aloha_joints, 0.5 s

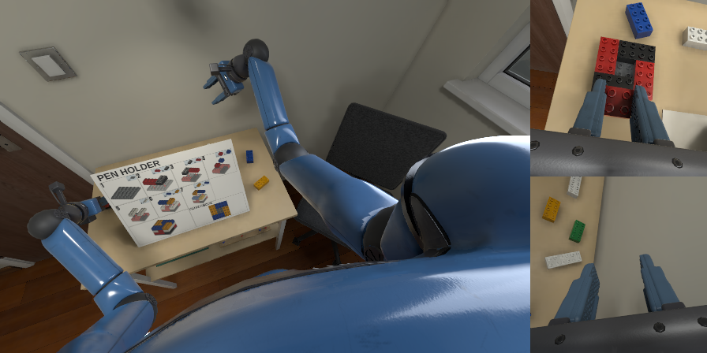R joints 1 51 75 39 -94 77, 757 -89 309, 41 62 -67, 74 20 64, 48. L joints 28 15 99 21 -76 151, 614 410 91, 68 -3 -73, -5 -100 0, 30. Torso joints 595. Base. Camera 95 -29 748, 50 -20 -84, -37 -93 0
[0.489, 0.255, 1.736, 0.367, -1.333, 2.637, 0.32, 0.018, 0.897, 1.301, 0.684, -1.640, 1.348, 0.51, 0.595, 0.000, 0.000, 0.000]

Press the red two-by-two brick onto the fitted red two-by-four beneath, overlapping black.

[0.489, 0.256, 1.734, 0.367, -1.333, 2.637, 0.00, 0.017, 0.897, 1.300, 0.683, -1.639, 1.347, 0.51, 0.595, 0.003, -0.021, 0.017]
